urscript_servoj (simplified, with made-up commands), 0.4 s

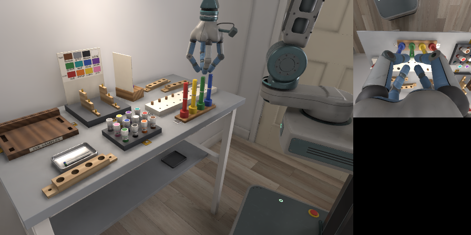R joints -13 1 -13 122 0 71 -19, 474 95 174, 0 0 -100, 85 53 0, 23, tips 0 -21 157, 21 0 157, 0 21 157, -21 0 158. Torso joints 499. Base. Camera 173 850 408, 41 -77 -48, -87 -49 4
servoj([-0.2339, 0.0105, -0.2254, 2.1242, 0.0081, 1.2443, -0.3382])
rq_move(219)
set_thumb([0.000, -0.021, 0.157])
set_index([0.021, 0.000, 0.157])
set_middle([0.000, 0.021, 0.157])
set_ring([-0.021, 0.000, 0.158])
set_torso([0.499])
set_base([0.000, 0.000, 0.0000])

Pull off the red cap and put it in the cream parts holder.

servoj([-0.3733, -0.0166, -0.0682, 1.9588, 0.0002, 1.2520, -0.1651])
rq_move(218)
set_base([0.000, 0.000, -0.0001])
